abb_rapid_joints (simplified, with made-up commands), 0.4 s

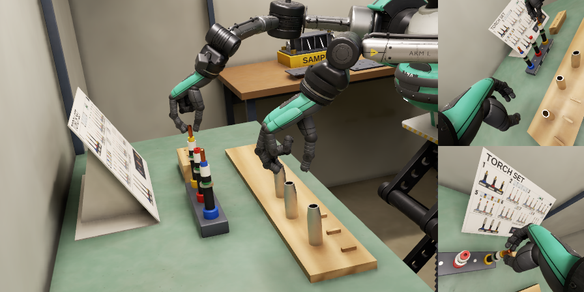R joints 110 19 -99 72 67 -84 83, 647 -88 169, 0 0 -100, 87 -49 0, 13, tips 15 33 124, 24 61 125, 6 61 125, -10 40 66, -22 39 59. L joints 125 74 -109 106 98 -58 1, 523 289 180, 0 1 -100, -87 50 1, 34, tips 15 -22 124, 24 -71 125, 6 -71 125, -10 -40 66, -21 -39 59. Torso joints 248. Base. Camera 774 1107 519, -15 -93 -32, -97 20 -12
T_ROB_R: MoveAbsJ [110.2,19.1,-99.4,71.9,66.8,-84.3,83.4], v10, fine, tool0;
T_ROB_R: g_MoveTo 13.1;
T_ROB_R: Set_thumb [15.2,32.8,124.4];
T_ROB_R: Set_index [23.7,60.8,125.2];
T_ROB_R: Set_middle [6.4,61.0,125.1];
T_ROB_R: Set_ring [-10.0,40.2,65.8];
T_ROB_R: Set_little [-21.6,39.0,58.8];
T_ROB_L: MoveAbsJ [124.7,73.9,-109.5,105.5,98.2,-58.3,1.1], v10, fine, tool0;
T_ROB_L: g_MoveTo 34.0;
T_ROB_L: Set_thumb [15.3,-22.4,124.3];
T_ROB_L: Set_index [23.6,-71.5,125.3];
T_ROB_L: Set_middle [6.4,-71.3,125.1];
T_ROB_L: Set_ring [-9.8,-40.1,65.8];
T_ROB_L: Set_little [-21.2,-38.9,59.1];
Set_torso [248.0];
Set_base [0.0,0.0,0.0];

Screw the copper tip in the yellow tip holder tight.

T_ROB_R: MoveAbsJ [106.6,31.8,-94.1,77.6,79.9,-60.8,31.6], v150, fine, tool0;
T_ROB_R: g_MoveTo 11.7;
T_ROB_R: Set_thumb [15.3,33.8,124.4];
T_ROB_R: Set_index [23.7,60.2,125.2];
T_ROB_R: Set_middle [6.4,60.9,125.1];
T_ROB_R: Set_ring [-10.1,40.5,65.6];
T_ROB_R: Set_little [-20.7,38.7,60.0];
T_ROB_L: MoveAbsJ [124.5,73.8,-109.6,105.5,98.1,-58.1,1.1], v10, fine, tool0;
T_ROB_L: g_MoveTo 34.1;
T_ROB_L: Set_thumb [15.4,-22.2,124.3];
T_ROB_L: Set_middle [6.4,-71.4,125.1];
T_ROB_L: Set_ring [-9.6,-40.7,65.3];
T_ROB_L: Set_little [-21.5,-38.9,58.6];
Set_torso [249.3];
Set_base [-0.1,0.0,0.0];
